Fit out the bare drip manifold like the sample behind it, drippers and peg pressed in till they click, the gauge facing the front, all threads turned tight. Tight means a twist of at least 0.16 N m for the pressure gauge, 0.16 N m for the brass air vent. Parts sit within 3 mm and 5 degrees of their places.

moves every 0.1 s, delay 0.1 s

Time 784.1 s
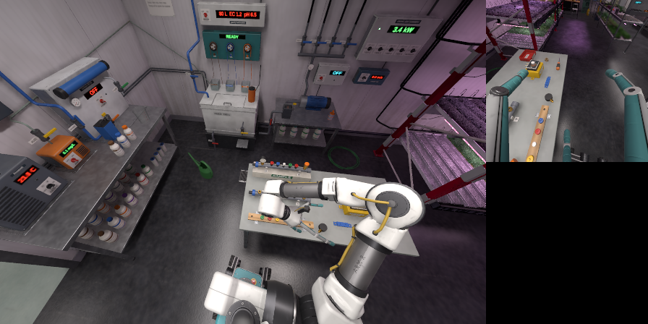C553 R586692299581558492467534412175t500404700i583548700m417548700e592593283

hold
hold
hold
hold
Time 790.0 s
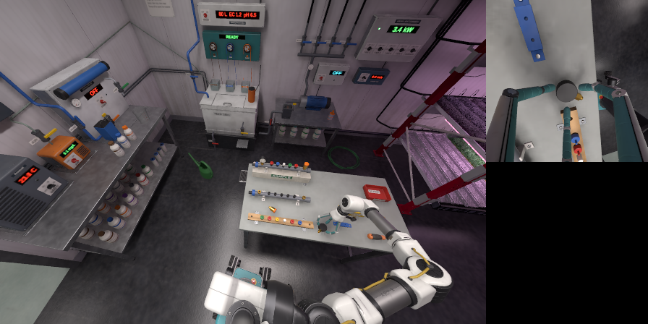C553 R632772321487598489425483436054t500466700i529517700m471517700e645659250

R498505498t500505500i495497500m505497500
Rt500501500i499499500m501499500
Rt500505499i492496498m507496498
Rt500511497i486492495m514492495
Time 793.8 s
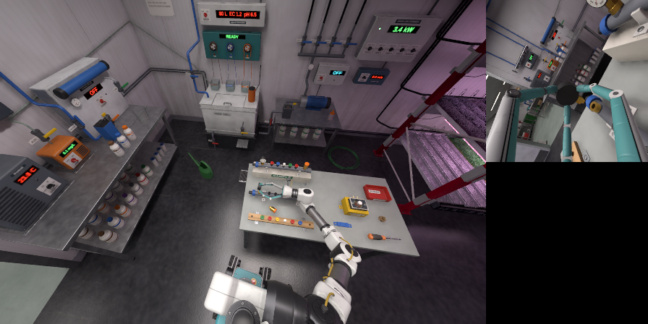C553 R533746378406517530516598494044t500471699i525515700m476515699e617711270

R505513498503500503500
R504516498
R501513498
R499509499
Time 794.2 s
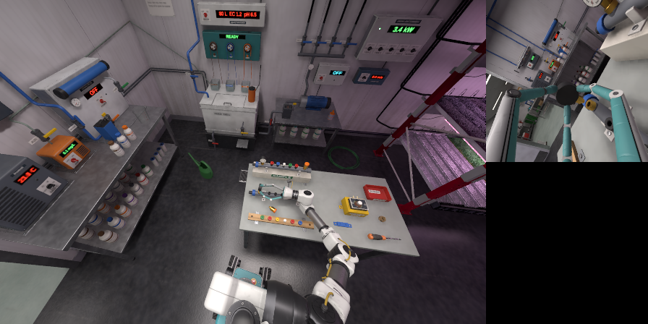C553 R535749378406514531514599496044t500471699i525515700m476515699e615714270

R498507499
R499506499
R499506499
R499504499
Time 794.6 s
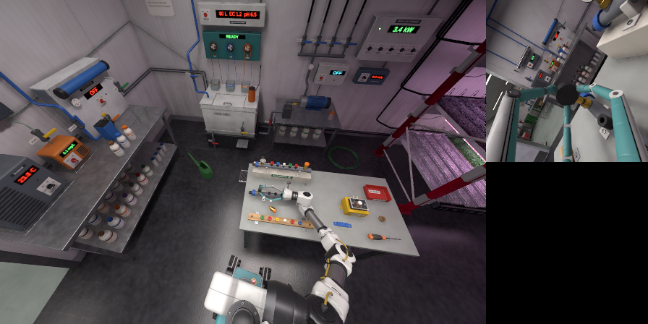C553 R534753378406514530513599496044t500471699i525515700m476515699e613716270

hold
Ri481490494m516491495
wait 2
R499500498t500507499i491495498m508496498
Rt500501500i500500501m501500500
R499499498500500498500t500499500i501501500m499501500
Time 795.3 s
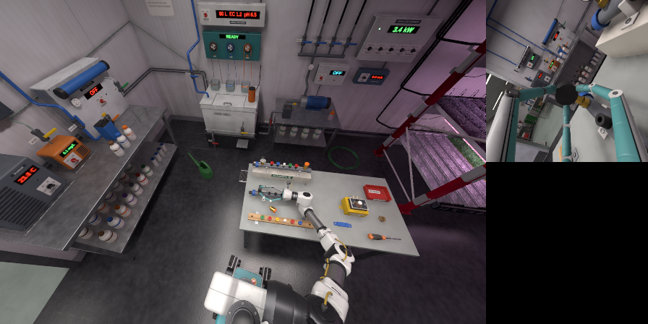C553 R535753378406514531513599497044t500469699i525513700m476513699e613716270

R498497498499500495500t500499500i501501500m498501500
R498495499497500490500t500499500i501501500m498501500
R497493499495500484500t500498500i502501500m497502500
R495490500491499474500t500492500i508505499m492505500
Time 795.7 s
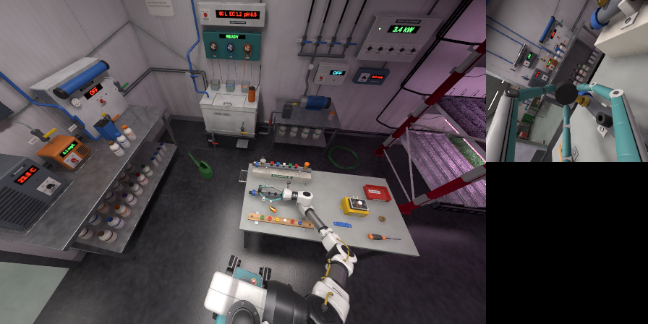C553 R534753378407519530519598495049t500467700i528515700m474514699e615714270

R494487501488499465500t500492500i507505499
R493486502487500459500t500496500i504504499
R492488502486500457500m498502500e500406552
R491490502486500457500e480406558
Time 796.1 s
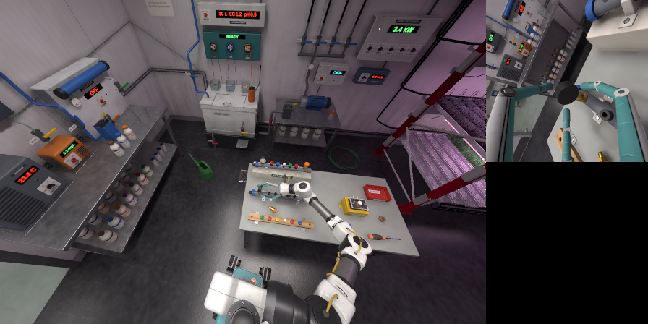C553 R533752378421556525553583484066t500459700i535519699m467518699e623693278

R491491504485500456500t500501500e457411563
R491493504486500456500e438421562
R491494505486501457500e424437556
R492495504488501462500
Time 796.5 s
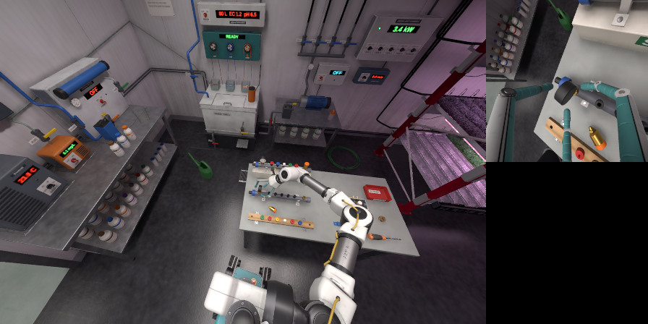C553 R533752378460591512587542474065t500461700i534520699m466519699e610661299

R492496503491501470500
R495497500494500481500
R498498499
hold
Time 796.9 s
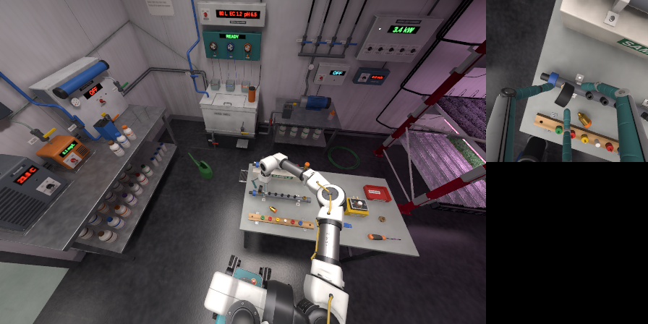C553 R534752378498600500595502470065t500461700i534520699m466519699e588649312

hold
hold
hold
hold
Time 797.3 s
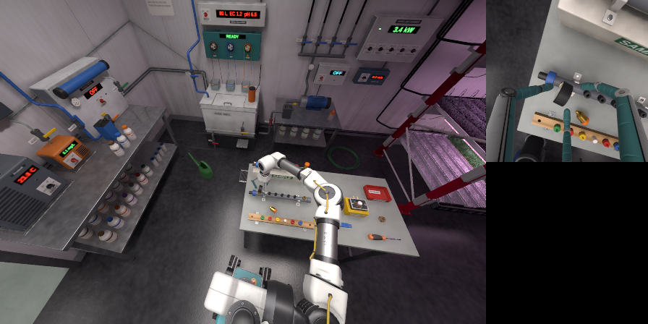C553 R535752378500600500595499470065t500461700i534520699m466519699e587649312

R497500499
R497500499
hold
hold
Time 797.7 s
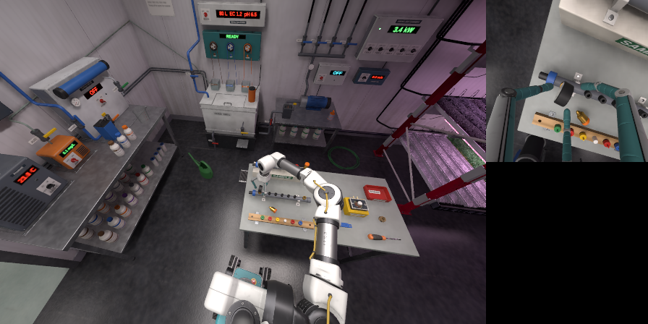C553 R534753378500600500595500470065t500461700i534520699m466519699e586649312

hold
Rt500503500i498499500m502499500
R498498499501501500500t500509500i493496500m507496500
Rt500512500i490494500m510494500
Rt500512500i490494500m510494500
Rt500512500i490494500m510494500
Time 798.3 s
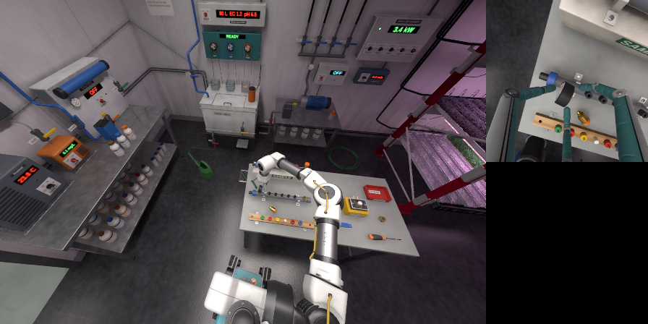C553 R534752378500600500595500470051t500469700i528516699m472516700e586649312

Rt500505500i491495500m504498500
Rt500505500i496498500m504498500
Rt500502499m501499500
Rt500508497i493496497m509495497
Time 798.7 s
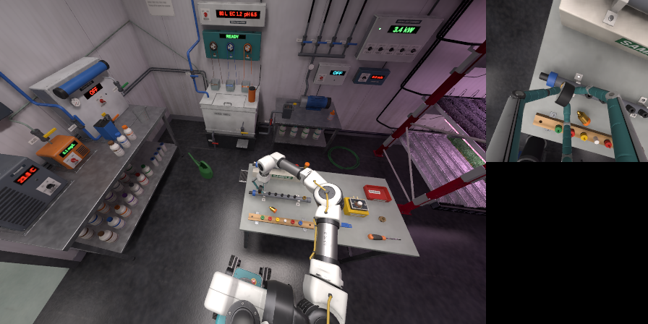C553 R534752378500600500595500469030t500478700i518511699m481511700e586649312

Rt500514495i485491494m516491494
Rt500518494i481488492m520488492
R499499499500499500500t500518495i487489495m513489495
R499497499500497500500t500519494i492489496m508488496
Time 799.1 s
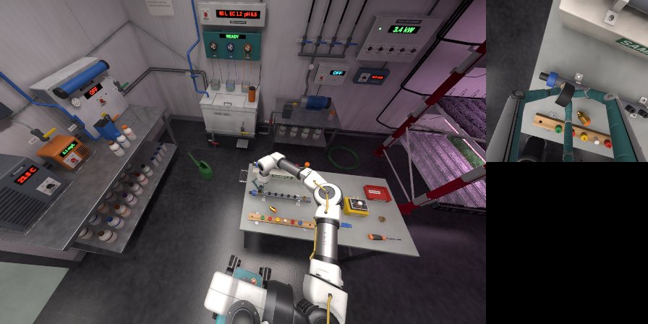C553 R534753378500600500595500470018t500480699i509509696m491509697e586649312

R499496500500495500500t500518495i494488497m505488497
R499494500500494500500m505487497
R499492499i495487497
R499490499500497500500t500518494i497487496m505487496
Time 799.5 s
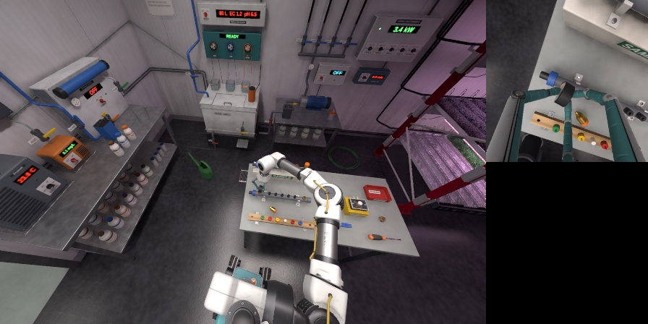C553 R534752378500600500597500475018t500479699i508509697m490508697e587649312

R499489499t500516495i500488498m502489497
R499494499t500514496i503490499m499491499
R499496500m498491499
Rt500516495i501489498m499490498
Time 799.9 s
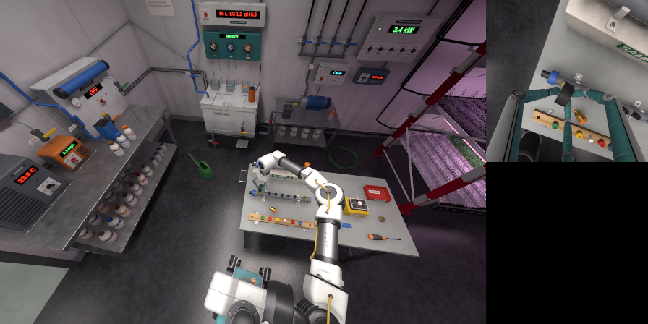C553 R534749378500600500597500477019t500479699i510508697m490508697e587647312

R498498499i501489498m499489498
hold
Rt500518494i500487498m501488498
Rt500520493i499486497m502487497
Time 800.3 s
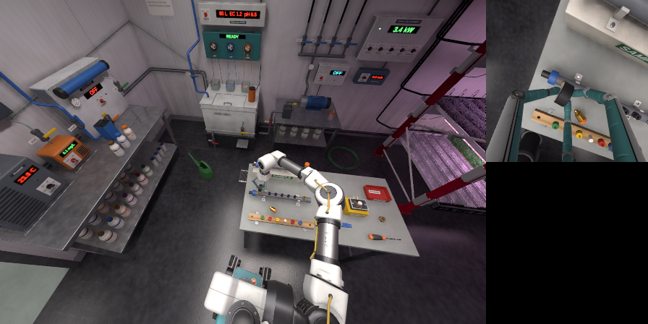C553 R534749378500600500597500477019t500478699i510508697m490508697e587647312

R500499499
Rm501486497
hold
Rm501487498
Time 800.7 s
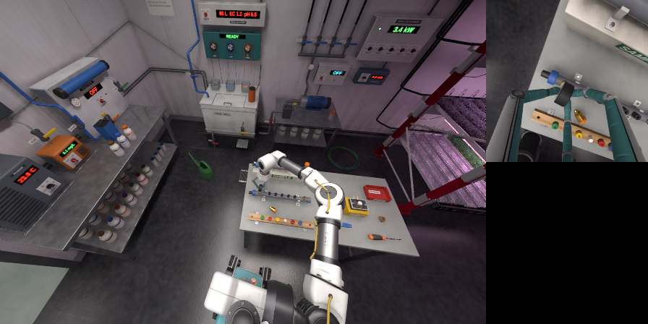C553 R534749378500600500597500477018t500478699i510507697m490507697e587647312

hold
hold
R499498499500493500500
R499498500500483500500
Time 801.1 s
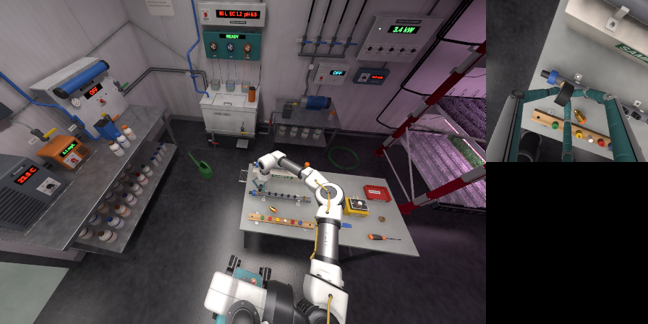C553 R534749378500600500597500477018t500478699i510507697m490507697e587647312

R499498501500465500500
R499498502500450500500
R499498502500441500500
R498498502500438500500
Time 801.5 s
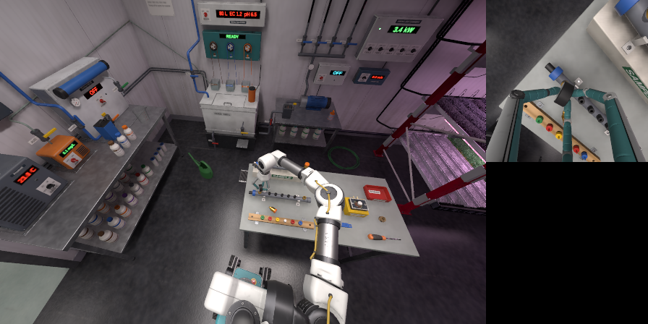C553 R534749379500600500597500522018t500478699i510507697m490507697e587649312

R498497502500437500500e498505501
R497498501500437500500
R496497501500437500500
R496498500500441500500
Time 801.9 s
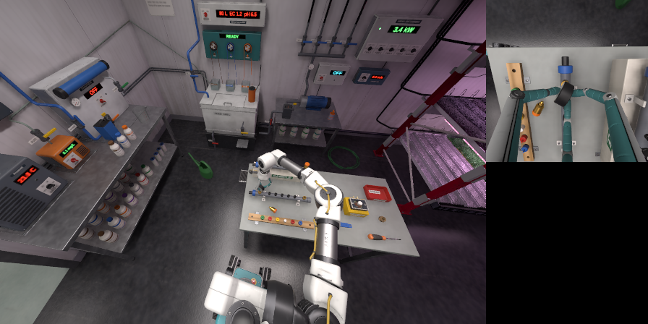C553 R534749379500600500562500579018t500478699i510507697m490507697e587651312

R497498500500459500500
R498498499500479500500
Rt500522493i499487498
hold
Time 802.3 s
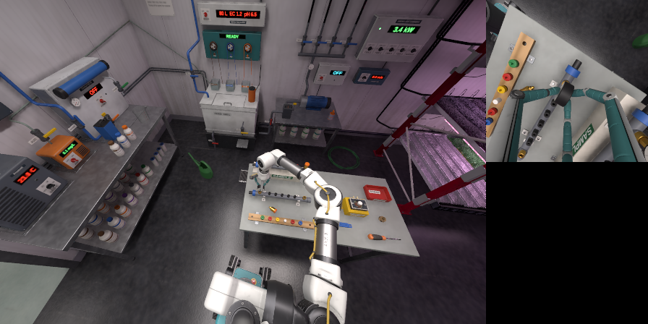C553 R533748380500600500511500599018t500478699i510507697m490507697e587652312

hold
R498500501
R498501503499500500500
R498504502
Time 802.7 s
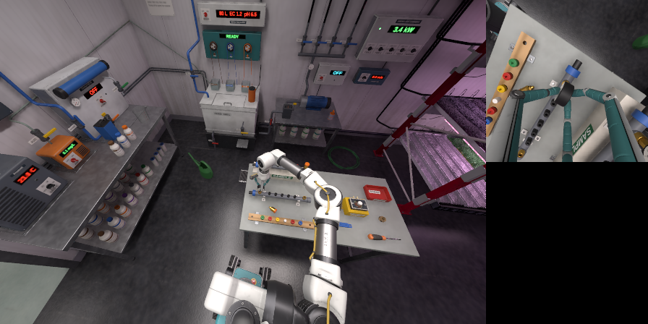C553 R533748380500600500510500599018t500478699i510507697m490507697e587652312

R498507501
R498508499
R499508499
R499507499
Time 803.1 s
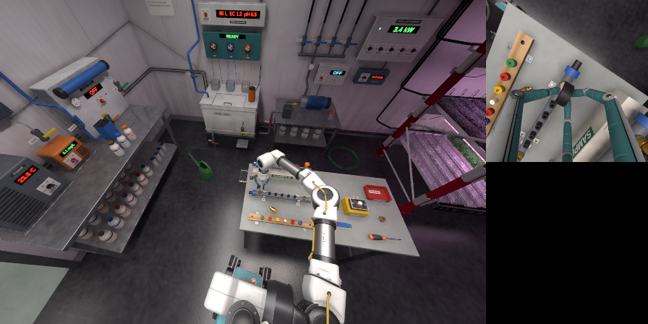C553 R533751380499600499510502599018t500478699i510507697m490507697e585654313

R499506499
hold
R500503500
hold
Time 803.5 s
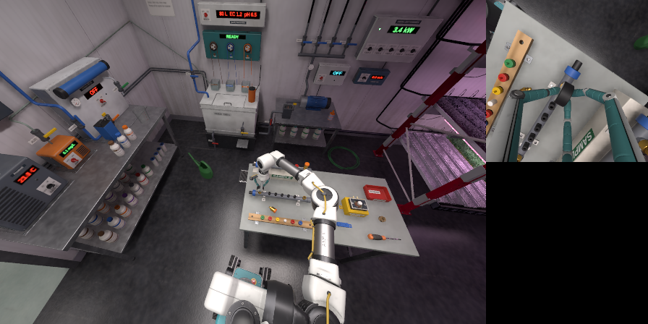C553 R533753381499600499510501599018t500478699i510507697m490507697e585656313

hold
R500503500500508499500
R501503499500517499500
R501503499500529500500
R502503498500539500500
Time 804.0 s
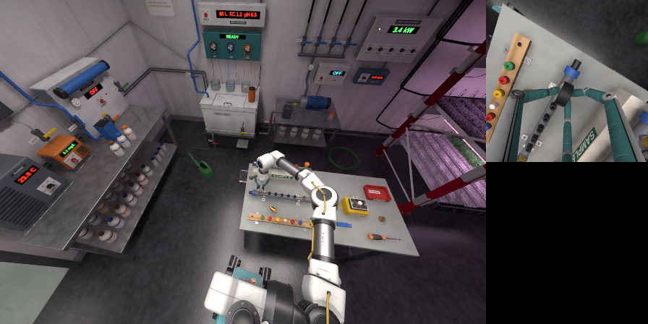C553 R533753381500600499518501598018t500478699i510507697m490507697e585656314

R502502498500551500500e503496499
R502502497500560499500
R501502496500565499500
R501502496501567499500
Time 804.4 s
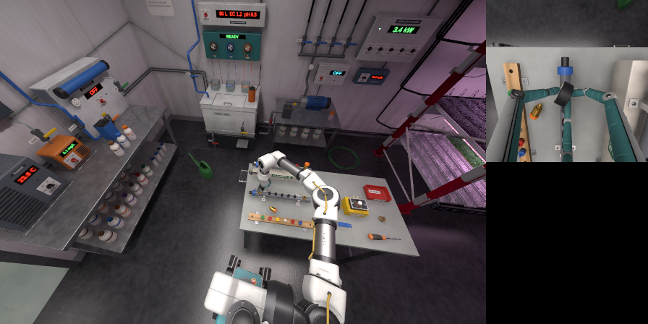C553 R534752380499600499568502573018t500478699i510507697m490507697e586654313

R500502496501568500500
R499502496500568500500e501492499
R498502496500568500500
R497502497500568500500
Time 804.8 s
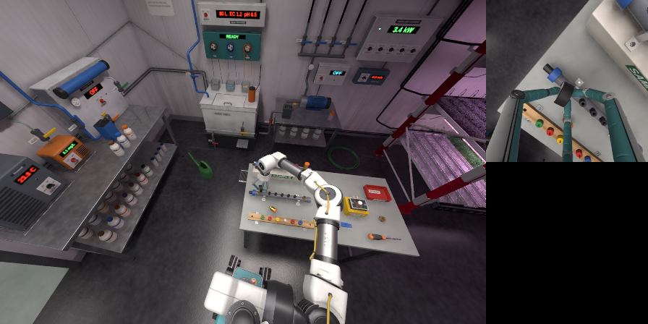C553 R534752379498600500600502499018t500478699i510507697m490507697e587651313

R497502497500569499500
R496501498500569500500
R496501498500568500500
R495501499500568500500
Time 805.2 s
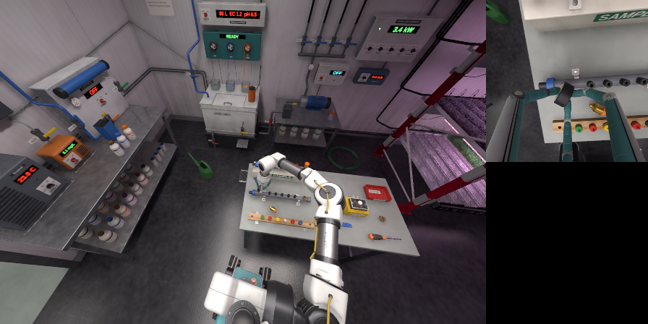C553 R533752378499600501566501425018t500478699i509508697m490508697e586647313

R495501500500568499500e489491503
R495501501500568499500e489493503
R496501502500568499500e492500503
R496501503500568500500e495503502
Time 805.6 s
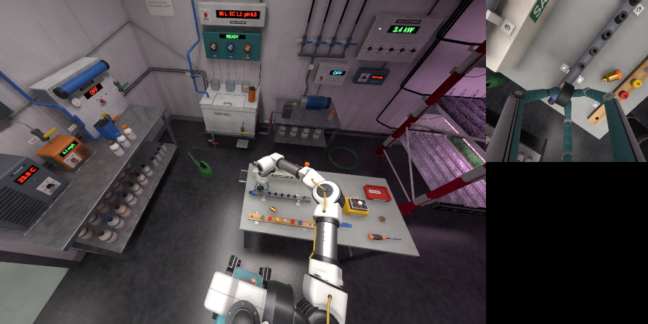C553 R532752377500600501490501401018t500479699i510508697m490508697e584644313

R497501503500568500500e495503502
R498501504500568500500e496505502
R498500504500568499500e496507502
R499500504500568499500e495505502
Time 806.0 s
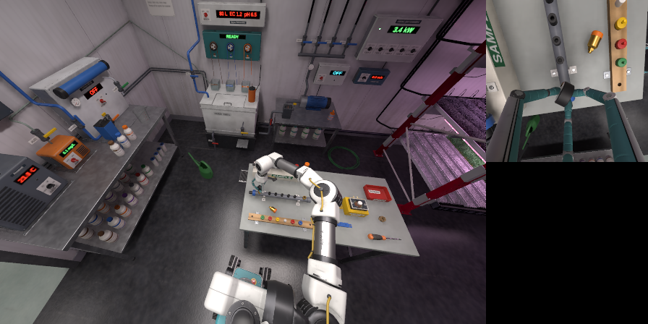C553 R531753378501600500420501441018t500479699i510508697m491508697e582644314

R500500504500568499500e496506502
R501500504501568500500e498505502
R501500504501568500500m499486498
R502500503500565500500
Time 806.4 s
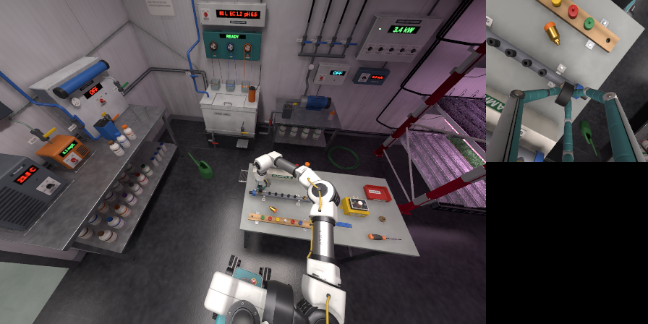C553 R531752379501600499402501519018t500479699i511507697m491508697e581646314

R502500502500545500500
R501500501500523500500
hold
hold
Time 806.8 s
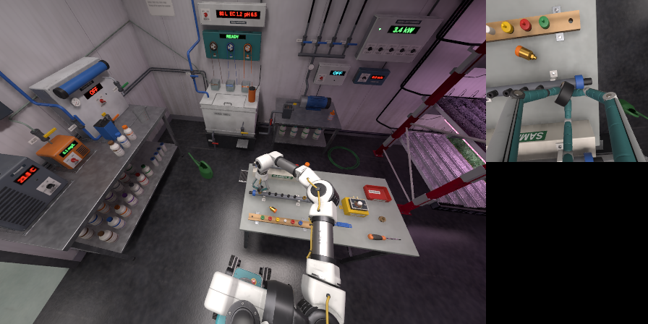C553 R532753380500600499430501571018t500478699i511507697m491508697e580645314

hold
R500500499t500516495i497492498m499490499
R501500498t500505499i499497500m500497500
R502499497500499499500t500499500i501500500m499500500
R502499496t500498500i502500500m499500500
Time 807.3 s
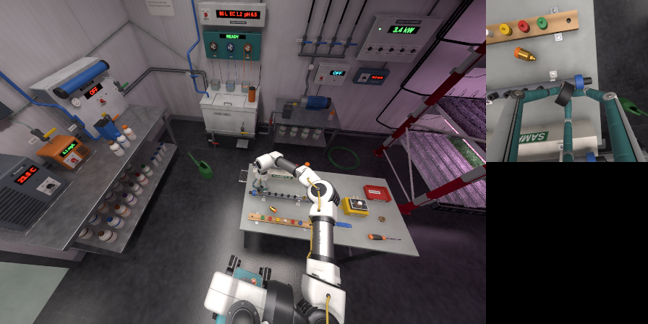C553 R532753380500600499431501572019t500478699i510508697m491509697e580645314

R502499496500498499500t500498500i502500500m497500500
R502499495500498500500t500497500i503499500m497499500
R502499496500495500500t500494500i508501500m491501500
R501499496500490500500t500489500i518505501m480505501
